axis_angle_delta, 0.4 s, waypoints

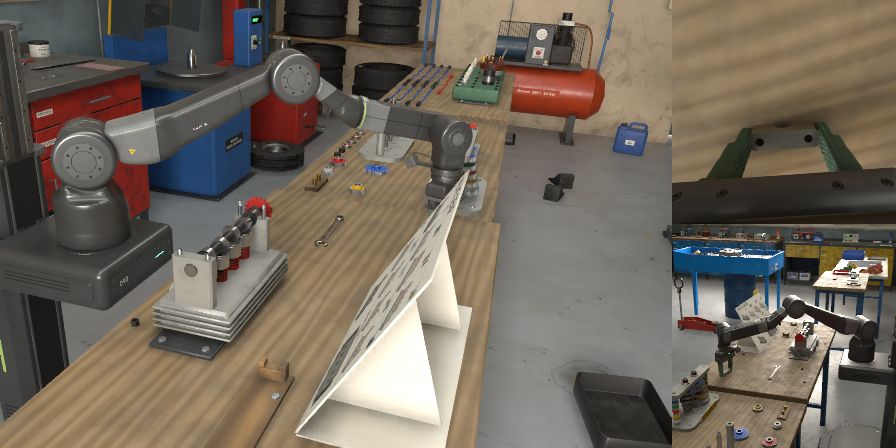R 726 355 836, 0 0 -100, 23 97 0, 67. Base. Camera 840 -980 1400, -24 89 -40, 96 28 5

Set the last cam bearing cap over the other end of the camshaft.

position: -0.5 -0.5 2.8; rotation: -0.02 -0.11 -0.99 1.3; gripper: 5.7
base: 0.0 0.0 0.0
